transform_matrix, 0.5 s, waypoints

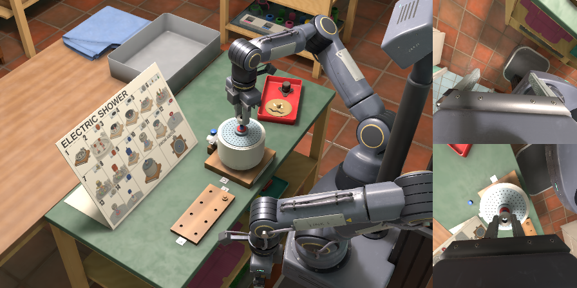R 414 -11 192, 0 0 -100, -92 40 0, 27. L 130 370 113, 0 0 -100, 42 -91 0, 110. Base. Camera -177 1031 1277, 39 -59 -71, -84 -55 0
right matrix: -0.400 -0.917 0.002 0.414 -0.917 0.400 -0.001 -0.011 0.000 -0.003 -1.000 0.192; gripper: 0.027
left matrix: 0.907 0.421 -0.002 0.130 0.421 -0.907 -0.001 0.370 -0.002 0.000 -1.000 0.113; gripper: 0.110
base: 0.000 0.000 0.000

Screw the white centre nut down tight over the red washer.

right matrix: -0.403 -0.915 0.003 0.414 -0.915 0.403 0.000 -0.011 -0.001 -0.003 -1.000 0.189; gripper: 0.000
left matrix: 0.907 0.421 -0.001 0.129 0.421 -0.907 -0.001 0.370 -0.002 0.001 -1.000 0.113
base: 0.000 0.000 0.001
